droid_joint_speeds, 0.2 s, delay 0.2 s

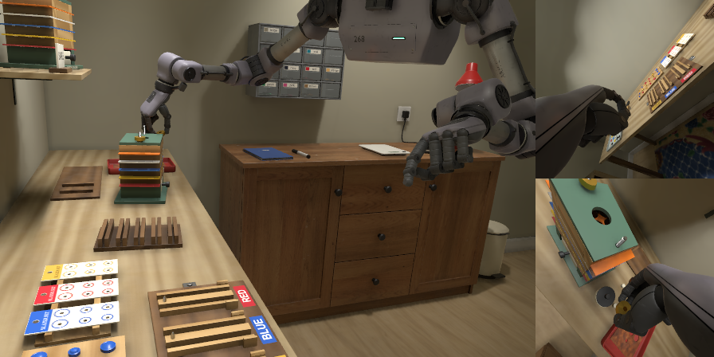R joints -2 56 96 42 -77 14, 403 -596 165, -37 -10 -92, 92 -21 -34, 20, tips 15 29 124, 22 64 125, 5 66 125, -12 43 56, -28 40 51. L joints -15 27 124 2 -48 3, 472 387 220, 43 30 -85, -90 25 -36, 0, tips 32 -78 94, 26 -110 121, 5 -40 64, -11 -38 59, -27 -36 54. Torso joints 613. Base. Camera 1123 659 396, -68 -69 -26, -72 69 5

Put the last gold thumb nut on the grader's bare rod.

[0.37, -0.01, -0.22, 0.43, -0.21, -0.86, 0.94, 0.000, 0.000, 0.000, 0.000, 0.000, 0.000, 0.000, -0.005, 0.000, 0.000, 0.000, 0.000, 0.000, 0.000, 0.000, 0.00, 0.00, 0.00, 0.00, 0.00, 0.00, 1.00, 0.000, 0.000, 0.000, 0.000, 0.000, 0.000, 0.000, 0.000, 0.000, 0.000, 0.000, 0.000, 0.000, 0.000, 0.000, 0.000, 0.000, 0.000, 0.00]
